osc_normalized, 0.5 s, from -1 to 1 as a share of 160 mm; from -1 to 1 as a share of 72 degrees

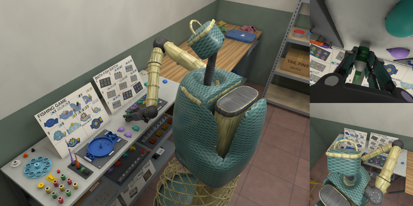R 512 175 49, 79 20 -58, -25 97 0, 29. Camera -512 903 1137, 57 -55 -61, -67 -74 3

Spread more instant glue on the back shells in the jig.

[-0.134, -0.092, 0.262, -0.047, 0.211, -0.034, 0.99]
